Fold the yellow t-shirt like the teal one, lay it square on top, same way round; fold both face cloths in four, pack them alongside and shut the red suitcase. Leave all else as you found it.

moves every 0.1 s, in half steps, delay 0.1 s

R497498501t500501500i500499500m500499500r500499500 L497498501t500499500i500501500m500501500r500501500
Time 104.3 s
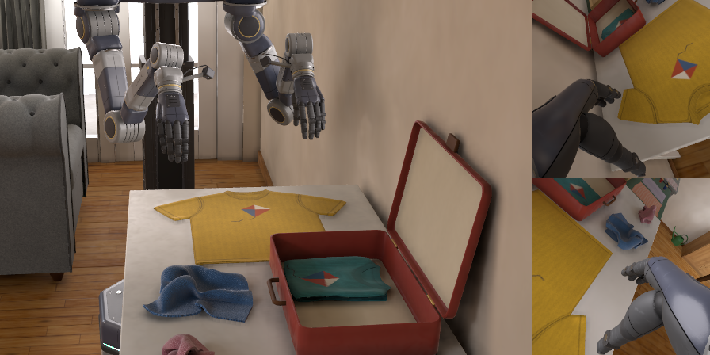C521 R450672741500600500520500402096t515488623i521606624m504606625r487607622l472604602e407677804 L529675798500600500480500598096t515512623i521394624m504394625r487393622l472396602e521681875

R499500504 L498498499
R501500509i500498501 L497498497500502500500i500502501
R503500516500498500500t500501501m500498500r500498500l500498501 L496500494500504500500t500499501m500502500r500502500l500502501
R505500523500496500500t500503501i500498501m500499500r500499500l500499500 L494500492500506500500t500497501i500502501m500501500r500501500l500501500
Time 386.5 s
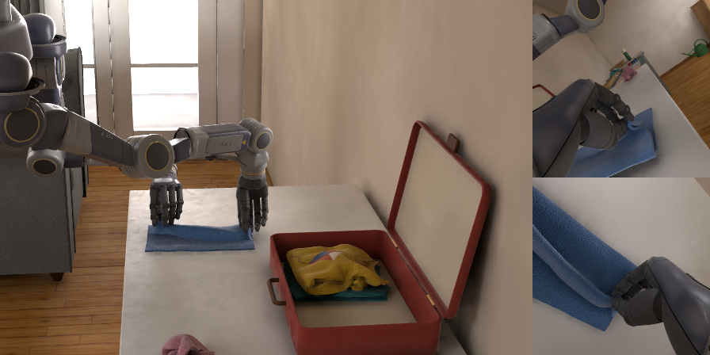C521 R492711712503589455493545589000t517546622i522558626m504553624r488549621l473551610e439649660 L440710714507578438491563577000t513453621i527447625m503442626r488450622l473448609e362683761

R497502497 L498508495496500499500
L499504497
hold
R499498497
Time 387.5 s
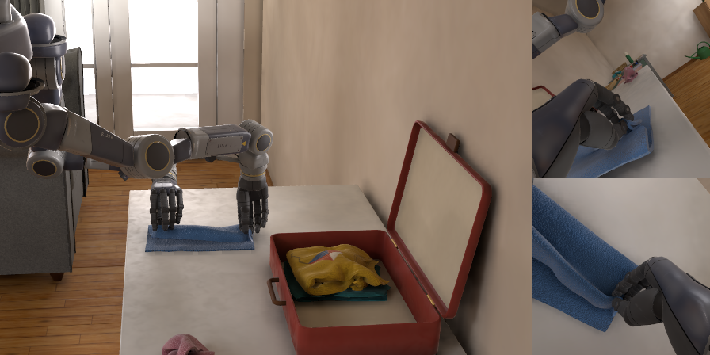C521 R492712712503589455493545589000t517546622i522558626m504553624r488549621l473551610e439649660 L440712713507577436491564576000t513453621i526447625m503442626r488450621l473448609e363684760

R498498493t499503498i499493497m501501500r500507500l499507500 L498498495504500501500t503498499i495505498m502504498r500493500l500494500
R498498493504500499500t498490502i500501499m501506501r500508500l500509500 L498498495504500499500t503512503i497496500m501499499r500490500l500493500
R498496493506502500500t498489502r500508500 L498498495504500499500t505513503i499495500l500492500
Rt497483502i500503498m500510501r500508500l500508500 L499498496504500501500t506518503i499491500m500497498r500493500l500493500
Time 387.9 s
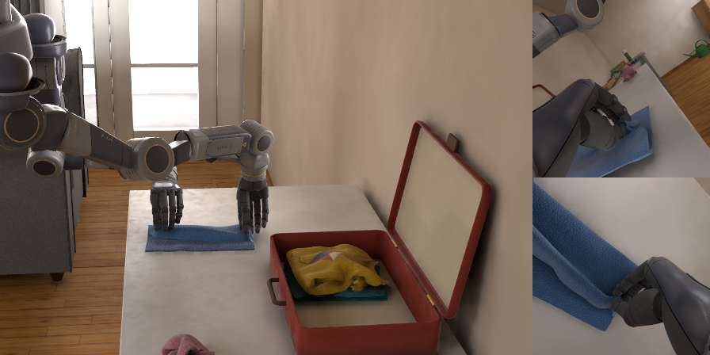C521 R492712711504590457492543590001t517542623i521560626m504556624r488556621l472558610e439652658 L440712713507578438491562578001t511458622i521444625m504440626r488443621l473442609e362684760

R498496493504500499500t498489502i500503499r500505500l500505500 L499496497506500502500t504511502m500497500l500494500
R498496493504500499500t499493500i500507499m500510500r500506500l500507500 L499496497506500500500t500507500i500494500m500495500r500494500l500493500
R498496493504500499500t500497500i500505500m500505500r500505500 L498496495504500499500t499503500i500496500m500496500r500495500l500494500
R498496495506500500500t501497500i500505501r500506500l500505500 L498494495504500499500t499503500i500496500m500495500r500495500l500494500
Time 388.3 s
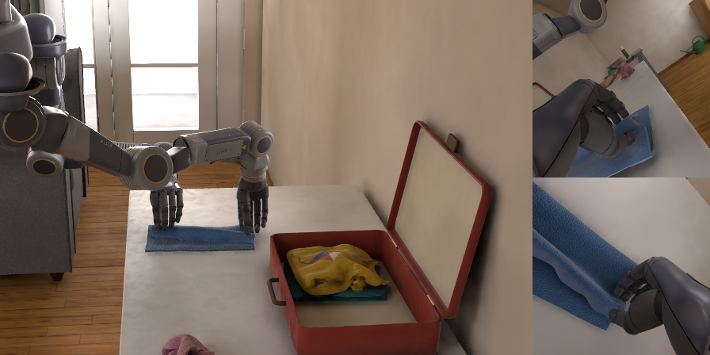C521 R492711710503592460493540591022t514529624i521564624m504566625r488564621l472566610e439654656 L440711713507581441491559580021t516472624i521435625m504437625r488436621l473434609e362683761

R498494495506500502500t501496500i500504501m500502500r500505500l500505500 L499494496508500501500t499503500i500496500m500495500r500496500l500496500
R498490493508500501500t500496500i500504501m500503500r500504500l500505500 L499490496512500502500t500504500i500496500m500495500r500496500l500496500
R498486493513502500500t500496500i500503500r500503500 L500486494516500501500i500497500r500496500l500497500
R498482493515504501500t500496500i500504500m500504500r500504500l500504499 L500482494520500503500t500504500i500496500m500496500r500495500l500495500
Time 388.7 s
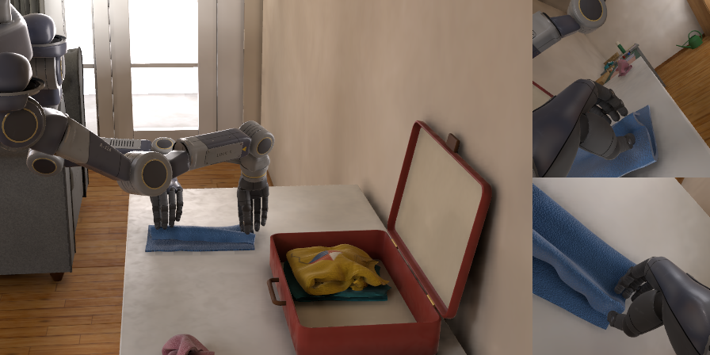C521 R492710710503594465493535593029t515525624i521569625m504569625r488569621l472571610e438657654 L440710712506584446490554583029t515475624i521431625m504431625r487431621l473429609e362683762

R500476494513504500500t500496500 L500478494520500503500t500504500i500496500m500496500r500496500
R498474493512502502500t500495500i500505500m500505500r500505500l500505500 L500476494519500500500t500505500i500495500m500495500r500495500l500495500
R498474493514502503500m500503500 L499476496521500501500e515482529
R499474491515504501500t500496500i500504500m500504500r500504500l500504500 L501474496520494503500t500504500i500497500m500497500r500497500l500496500e515482529
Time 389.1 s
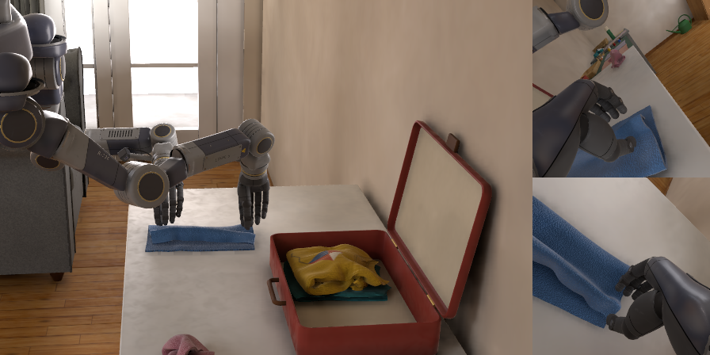C521 R492705709501597476495524597040t515520624i521574625m504574625r488575621l472577609e437661649 L441705712504592461490539591040t515480624i521426625m504425625r487425621l472423609e365679768

R497474490517506500500t500497500i500503500m500503500r500503500l500503500 L501476496522490503500t500504500i500497500m500497500r500497500l500497500
R497474490519508500500 L501476496524486504500
R497474490519510500500t500498500i500502500m500502500r500502500l500502500 L501476496521484505500i500498500m500498500r500498500l500498500
R496474492517510500500t500498500 L503478499520486505500t500501500
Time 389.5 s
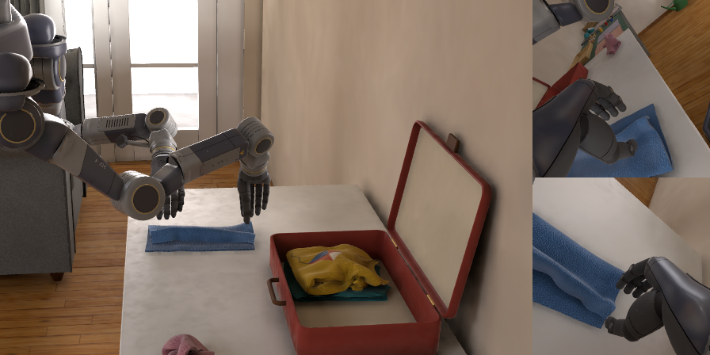C521 R492700708500599489500511599046t515516624i521577625m504578625r488578621l472581609e435667645 L441700712504597478481522595047t515484624i521422625m504422625r487422621l472420609e368676773

R496478492515508501500i500502500r500502500l500501500 L502480501518488504500t500501500i500499500m500499500r500499500
R496482492511506500500i500501500m500501500 L500484500514490503500i500499500r500499500
R496488494506504500500 L500490500510494501500t500501500
R497494497504502501500
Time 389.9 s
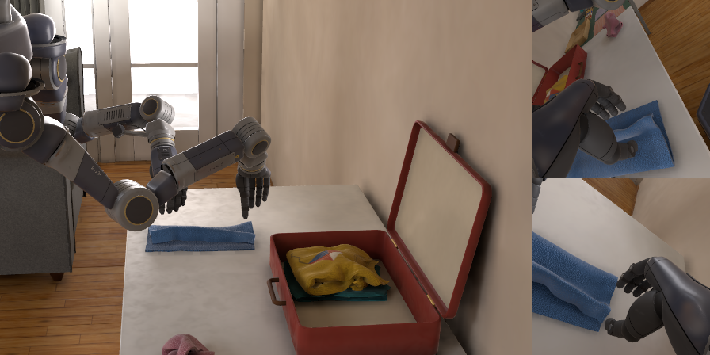C521 R492696707500600498505502600049t515515624i521579625m504579625r488580621l472582609e433669643 L442697713503599489472511595049t515485624i521421625m504421625r487421621l472419609e371674776

R499498497502500501500
R499498497
hold
R496498499
R493500502 L499500497502500501500
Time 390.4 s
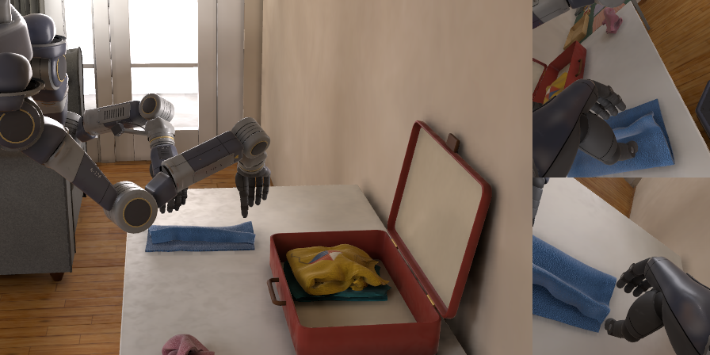C521 R492695707500600500506500600050t515515624i521579625m504579625r488580621l472582609e433670643 L442697713502600491472509595049t515485624i521421625m504421625r487420621l472419609e372673776

R488504504500498500500 L499504497
R482508509 L501508498504502501500
R476510513501496498500m500499500r500499500 L501512498504504501500
R474514514 L501516498504504499500
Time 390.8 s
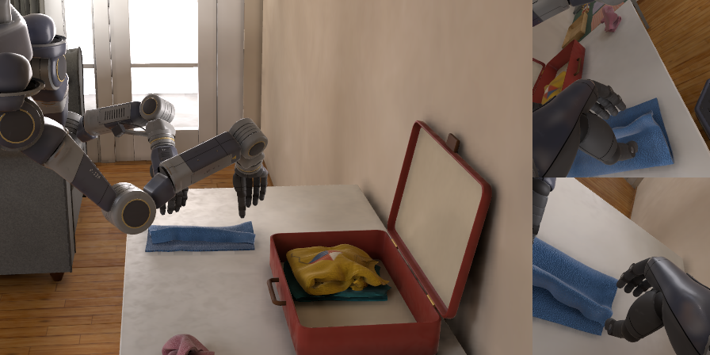C521 R489696709500600500505500600050t515515624i521579625m504579625r488580621l472582609e431671643 L442698713501600493472507596049t515485624i521421625m504421625r487420621l472419609e373673776

R474518514500496500500 L499518497504504499500
R474520514500496500500 L499520497506504502500
R477522511500496500500t500501500i500499500l500499500 L500520500506504502500t500498500r500501500
R485522507500496500500 L501522498506504500500t500499500i500501500m500501500
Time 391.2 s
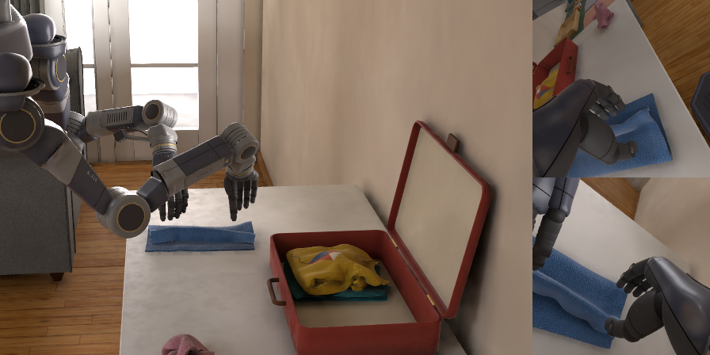C521 R483701713500600500501500600049t515515624i521579625m504579625r488579621l472582609e428674643 L442703713500600497475503597049t515485624i521421625m504421625r487420621l472419609e375673776

R490524505500496500500 L499522497506504500500
R493524502 L499524497
R496526501502498501500 L498524499
R496528499 L498524499
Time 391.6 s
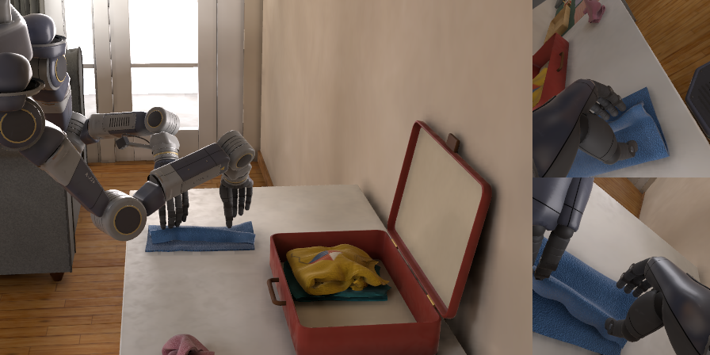C521 R482706714500600500499500600048t515515624i521578625m504579625r488579621l472581609e426675643 L443707713500600500478500597048t515485624i521422625m504422625r487421621l472419609e375673776

R498528499 L498526499
R498528499 L496526499500502500500
R499526497 L496522499
R499520497 L498516499
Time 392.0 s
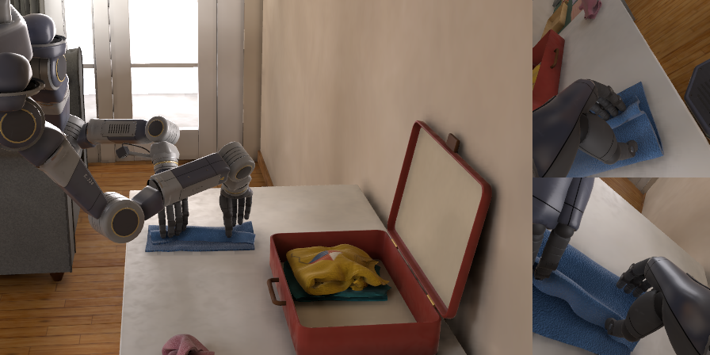C521 R482713714500600500499500600048t515515624i521578625m504579625r488579621l472581609e425676643 L442714714500600500478500598048t515485624i521422625m504422625r487421621l472419609e372675774

R499512497 L499510497e501496503
R499506497 L498508499
L498506499
Lm501499501
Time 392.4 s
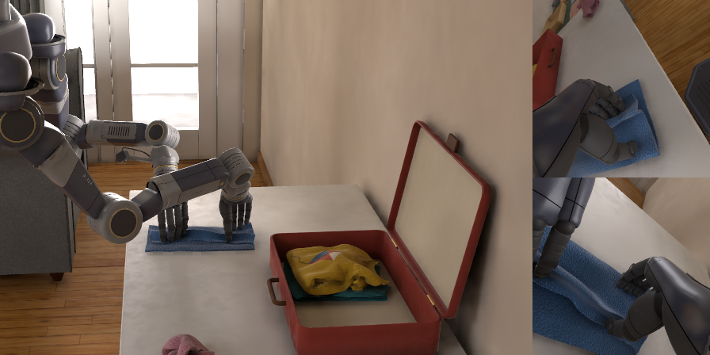C521 R482715714500600501499499600048t515516624i521578625m504578625r488579621l472581609e425676643 L442715713500600499478501598047t515485624i521422625m503422625r487421621l472419609e372675774

Rt500499500
R499504497t500498500i500502500m500502500r500501500l501502500 Lt501502501i500497501m501497501r500498500l500499500
Rt500497500 L499506497m501496501
R499504496t500495500i499504500m500504501r500503500l500503500 L499506496t501505500i500494500m501494500r500496500l500497500
R498504493i499505500m500505501l500502500 L500506494i500494500m500493501
R499504491498498499500t501493500i499507500m500506501r500504500l500503500 L498506493502502501500t501506500i500493500m500493501l500498500
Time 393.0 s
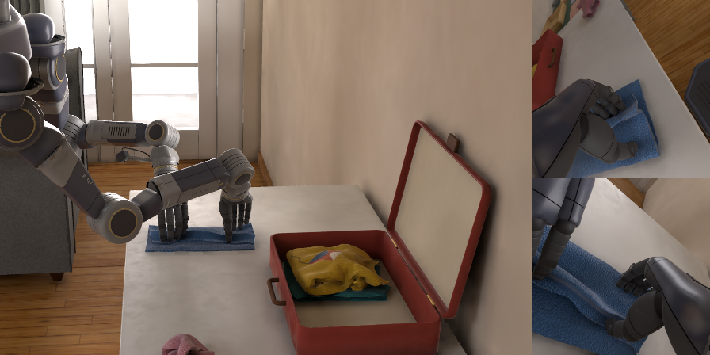C521 R482715714500600501499499600050t515514624i521580625m504580625r488581621l472584609e425676643 L442715713500600499478501598050t515486625i521421625m505420625r487419621l472416609e373675774

Rt501493500i500506500m500506500 L498506493t501507500i500492500m500492501r500497500l500498500
R500504494t501493500i500507500m500507500r500503500l500503500 L500506494499502502500t501507500i500491500m500491501l500497500
R498504493t500495500m500507500 L500506494499502502500t501509500i500489500m500490501r500496500l500497500
R498502493t499498500i500507500m500507501r500503500 L498506493i500489500m500490501
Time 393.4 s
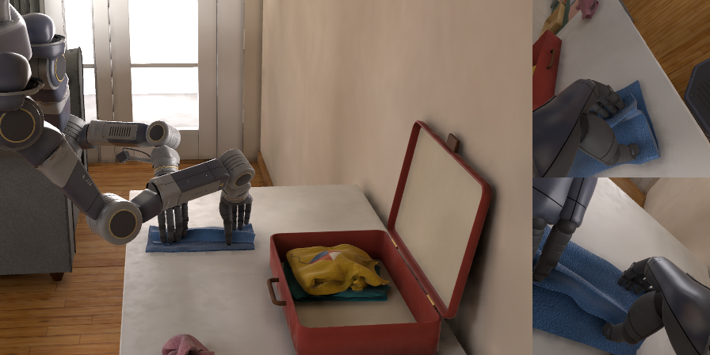C521 R482715713500600500498500600065t516506624i521586625m504586625r487585621l472588609e425676642 L443715712500600499480501598059t515490624i521416626m505416625r487415621l472412609e374675774

R500502494499498502500t499500500m500506501l500502500 L498506493t500511499i500489499m499489500r500497500l501497500
R500504494t499500500i500506499m500506500r500504500l501501500 L498506493502502501500t500511499i500490499m499489500r500496500l501499500
Rm500505500l500502500 L500506494t500511499i500492499m499489500l500497499
R498502495t500498500i501504499m500506500r500503500l500503499 L499506496500502500500t501511499i500494499m500488499r500496500l500496499
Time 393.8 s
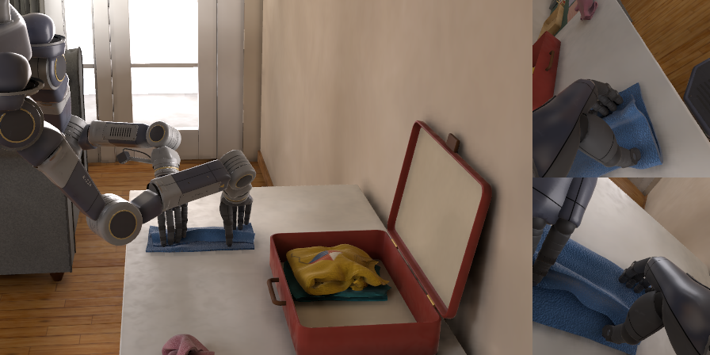C521 R482715712500600501497499600071t515505624i521592625m504591625r487589621l473589609e425676642 L443715711500600500481500598076t515498624i521404625m504411625r487411621l473411609e375675774

R498502493i501503500 L499504496500502500500i500501500
R500502494498498499500t500497500i500504500m500505500r500503500l500504498 L498504493t501507500i500503501m500487500r500496500l500496498
R498502493t500497500i500502501m500504501 L498504493502502501500i500505501
R498502493t500496500i500503501m500505501r500504500l500503499 L498502493t500498501i500503501m500490500r500496500l500497499
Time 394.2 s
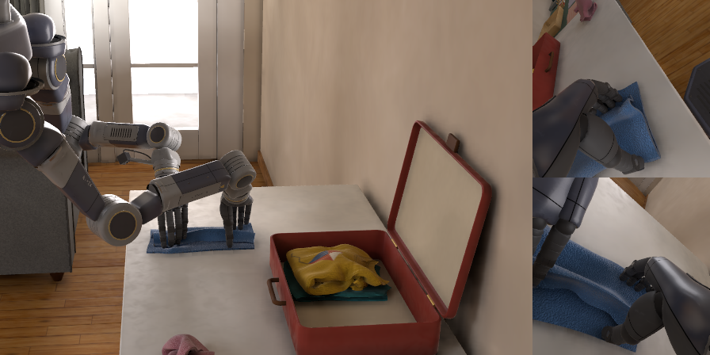C521 R482715711500600501496499600077t515503624i521595625m504595625r487592621l473591608e425677641 L443715710500600499481501598089t516508624i521403625m504404624r487406621l472406607e375675774

L498502493t499495501i500503501r500497500l500499500
R498504495t500496500i500503500m500504500r500503500l499505498 L500504494502502501500t499496501i500501501m501490500r500496500l500498499
R498504493i500502500 L500504494r500498500l500498499
R498504493497498501500l500502499 L500502494502502501500i501499501m501496501
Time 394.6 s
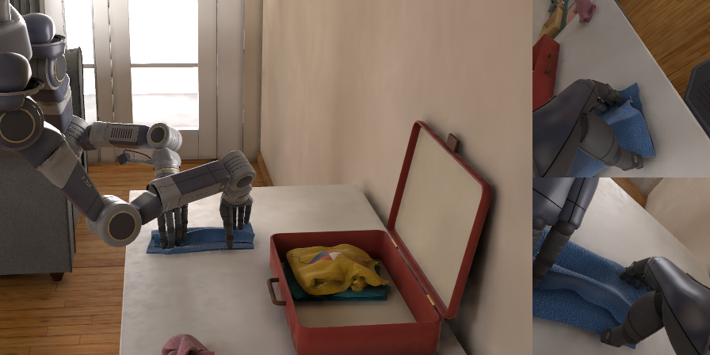C521 R482715710500600501496499600085t515498624i521598626m504598625r487595621l472594607e424677641 L443716709500600499482501598089t515504625i521404626m504395625r487402621l473405607e376675773

Rm499501500 Lt500499500i501500500m500497500r500502500l500499500
Rt500505500i500499500m500499500r500498500l499500500 Lt500492501i500504500m500504501r500503500
Rt501510501i500495501m500497500l499500500 Lt500483502i500509501m500508501
Rt500502500i500499500m500499500l500501500 Lt501474501i499514501m500511501
